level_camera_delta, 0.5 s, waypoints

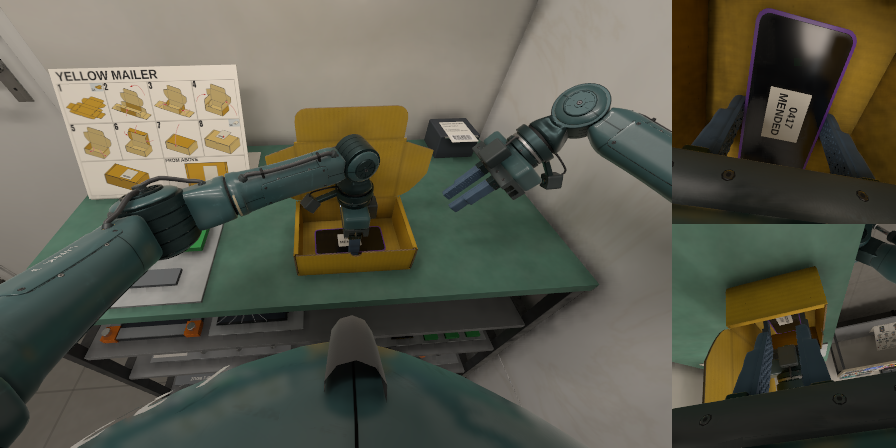R 220 338 374, -64 76 -4, 6 0 -100, 24. L 33 461 376, 0 100 -1, -9 1 100, 71. Base. Head 3 47. Camera 1258, 0 74 68, 100 0 0

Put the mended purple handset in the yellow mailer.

R500501500500500500500 L500502502499501500496 B501500500
